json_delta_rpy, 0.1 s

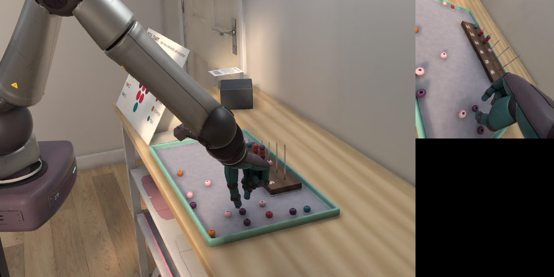R 526 54 47, 0 0 -100, 52 86 0, 12, tips 15 27 124, 15 66 125, 6 43 74, -10 41 66, -21 39 60. Camera 521 -921 598, -6 92 -39, 100 4 -5

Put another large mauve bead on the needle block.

{"arm": {"position": {"x": 0.1, "y": -0.4, "z": -5.7}}}
